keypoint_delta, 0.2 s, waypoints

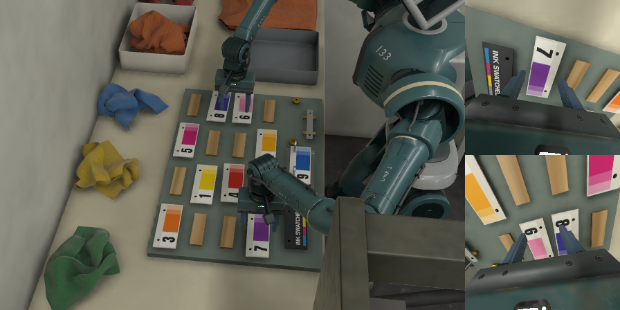R 27 1259 1401, 1 100 0, -99 1 13, 65. L 88 1269 966, 0 100 0, -100 0 6, 66. Base. Camera 1334, 1 72 69, 100 -2 0

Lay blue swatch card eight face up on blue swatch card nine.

R469507536499500499499500499 L500500500 B500500500
